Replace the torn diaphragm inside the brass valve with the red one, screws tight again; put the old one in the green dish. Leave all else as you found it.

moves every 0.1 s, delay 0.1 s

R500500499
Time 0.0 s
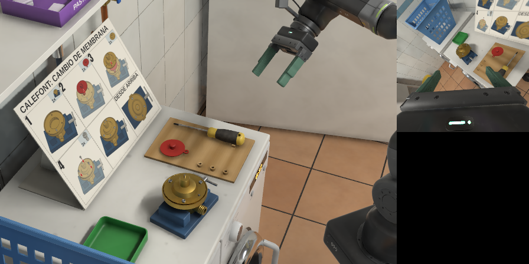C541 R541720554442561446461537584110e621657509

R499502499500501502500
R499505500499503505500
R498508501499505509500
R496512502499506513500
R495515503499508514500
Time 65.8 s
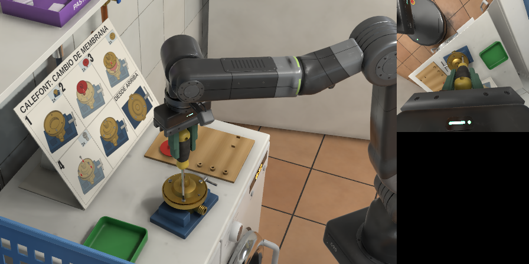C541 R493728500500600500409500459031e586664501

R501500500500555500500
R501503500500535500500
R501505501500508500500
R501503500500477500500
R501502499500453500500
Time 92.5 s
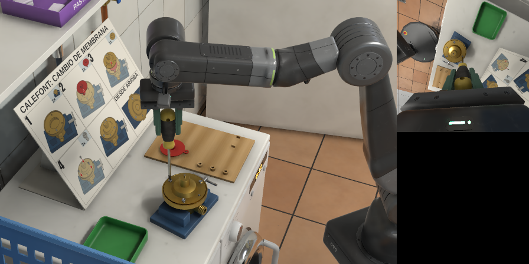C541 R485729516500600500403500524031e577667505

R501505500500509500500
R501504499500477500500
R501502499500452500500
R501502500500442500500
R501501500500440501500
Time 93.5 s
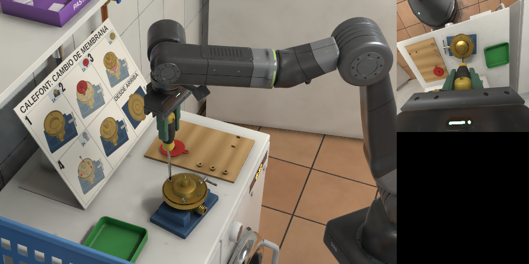C541 R485730516501600500478500402031e577667505

R501501500499440501500
R501501499499439500500
R501501499499439500500
R501501499499440500500
R501501499499440500500
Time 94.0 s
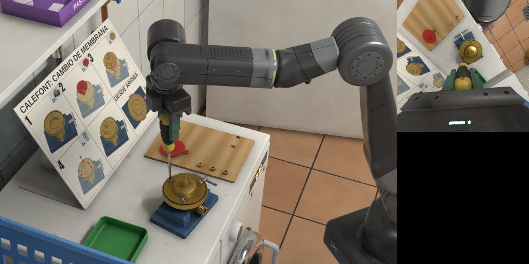C541 R485730516501600500578500438031e577667505

R501501499499440500500
R502501499499440500500
R502501499499440500500
R501501500499440500500
R501501500499439499500
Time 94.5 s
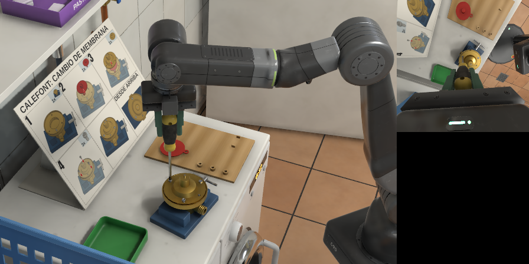C541 R485730516500600501594500533031e577667505

R501501500499439499500
R501501499500440500500
R501501499500444500500
R501501500500465500500
R501501500499487499500
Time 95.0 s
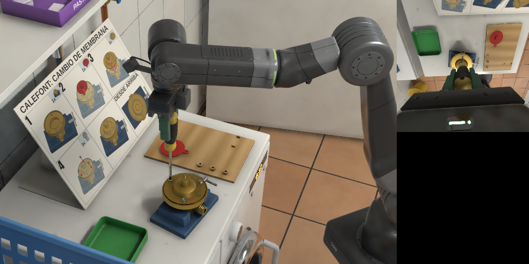C541 R485730516500600501518499598031e577667505

hold
R502501499500499500500
hold
hold
R501498500
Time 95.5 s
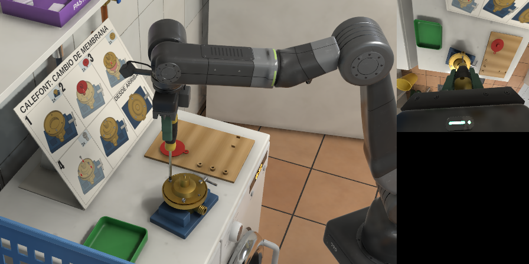C541 R485730517499600501513500599031e577667505

R501495500500504499500
R501494500500525500500
R502497500500547500500
R502498500500557500500
R502499500500559500500
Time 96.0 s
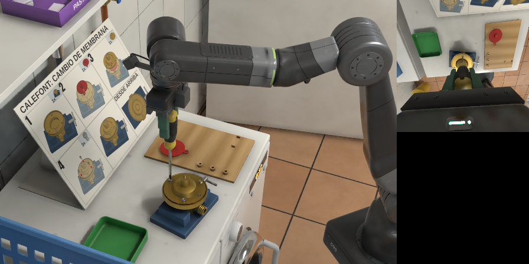C541 R485728517501600500557500582031e577667506

R502499499500559500500
R502499499500559500500
R502499499501560500500
R502499499501560500500
R502499499500559500500
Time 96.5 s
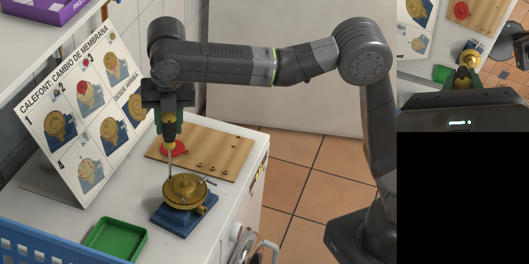C541 R485728516501600500599499484031e577667505

R502499499500559500500
R501499499500559500500
R501499499500559500500
R501499499500559500500
R501499500500560501500
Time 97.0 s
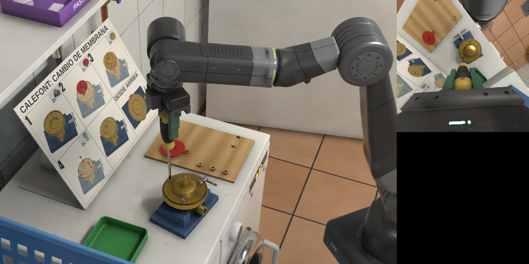C541 R485729516501600500529500404031e577667505

R501499500500560501500
R501498500500559500500
R501498499500559500500
R501499499500559500500
R501499500500559500500
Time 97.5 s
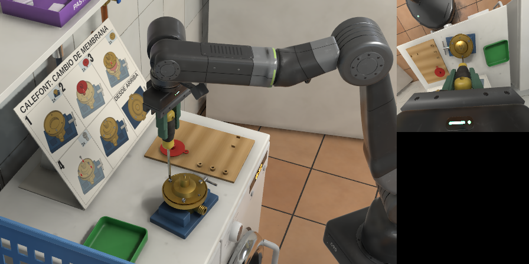C541 R485728516500600500426500433031e577667505

R500499501500559500500
R501499501500560501500
R501500500500556501500
R501502500500534500500
R501505500500508500500
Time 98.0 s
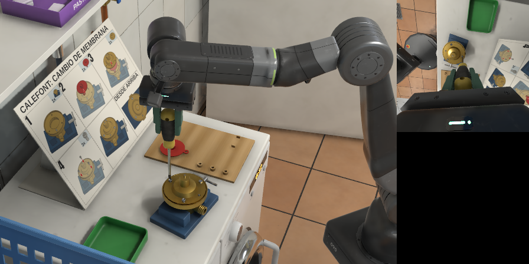C541 R485729516500600500405500531031e577667505

R502504499500477500500
R501502499500453501500
R501501499500442500500
R501501500500440500500
R501501500500440500500
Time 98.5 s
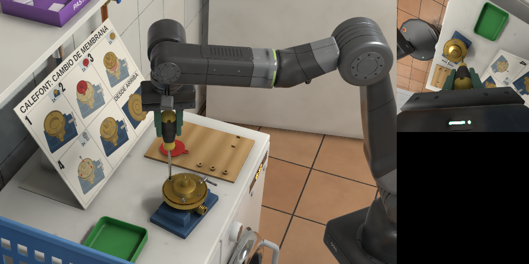C541 R485730516500600500406500467031e577667505

R501501500500440501500
R501501499500440501500
R501501499500440500500
R500501499500439500500
R501501499499439500500
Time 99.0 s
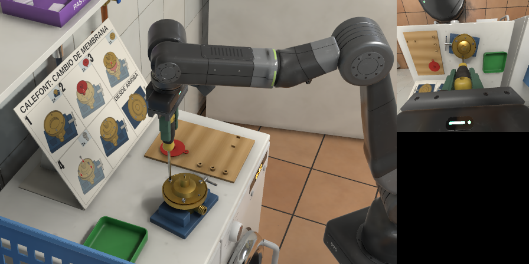C541 R485730516500600500489500401031e577667505

R501501499499440501500
R501501499499440501500
R501501499499440500500
R501501499499440500500
R501501499499440500500
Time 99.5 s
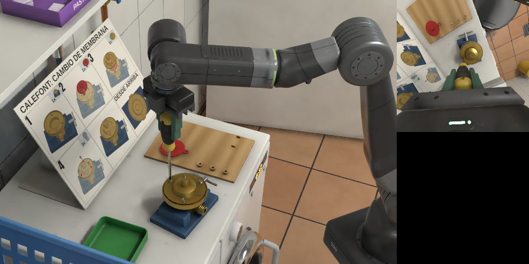C541 R485730516500600501590500457031e577667505

R501501499499439500500
R501501499499439500500
R501501500499440500500
R501501500499440500500
R501501499499440500500
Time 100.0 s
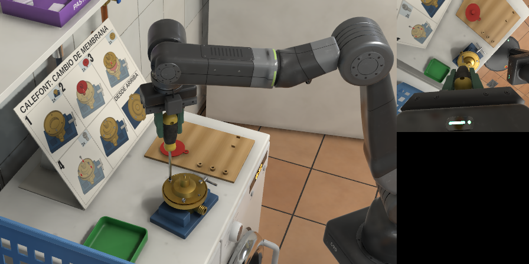C541 R485730517500600501584500554031e577667505

R501501499500440500500
R501501499500444499500
R501501500500464499500
hold
hold
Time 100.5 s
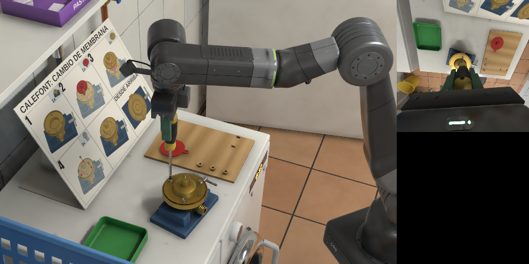C541 R485730516500600501513499599031e577667505

hold
R501498500
R501495500500503500500
R502494500500523500500
R502496500500544500500
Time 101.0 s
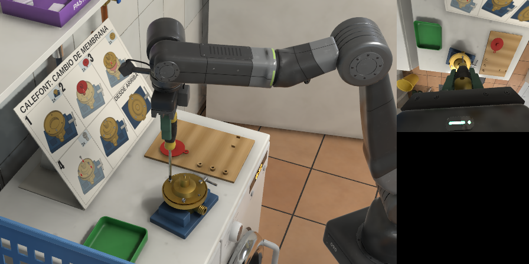C541 R485728517500600500528499596031e577667505

R502499500500554500500
R502499500500555500500
R502499499500555500500
R502499499500556500500
R502499499500556500500
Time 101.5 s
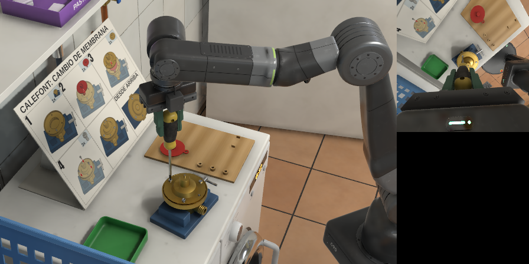C541 R485728516501600500599499515031e577667506

R502499499500555500500
R502499499500555500500
R502499499500556500500
R502498499500556500500
R501499499500555500500
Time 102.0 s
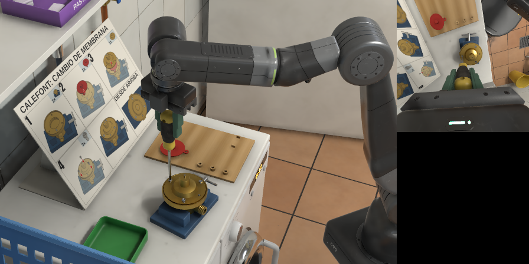C541 R485728516500600499570499428031e577667506

R501499499500555500500
R501499500500556500500
R501499500500556500500
R501499500500551500500
R501502499500532500500
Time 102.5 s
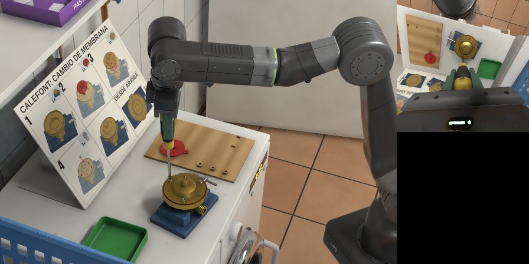C541 R485728516500600499475499403031e577667506

R501505499500508500500
R501504500500479500500
R501502499499456500500
R501502499499446500500
R501501499499444500500
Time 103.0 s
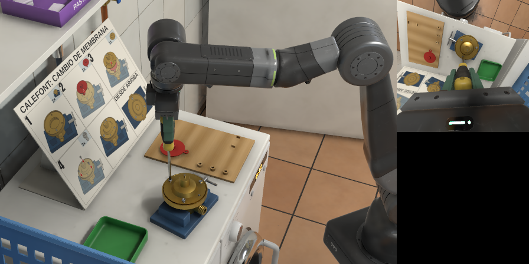C541 R485730516500600500518500402031e577667505

R501501499499443500500
R501501499499443500500
R501501499499444500500
R501501499499444500500
R501501500499444500500
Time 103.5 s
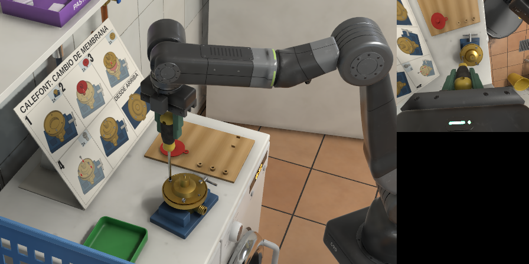C541 R485729516501600501594500467031e577667505

R502501500499444500500
R502501500499444500500
R501501499499444500500
R501501499500443500500
R501501499500447500500
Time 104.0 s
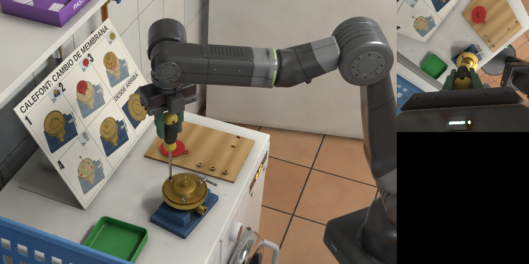C541 R485729516500600501569500573031e577667505

R501501500499467499500
R501501500499488499500
hold
hold
R504493502500506502500
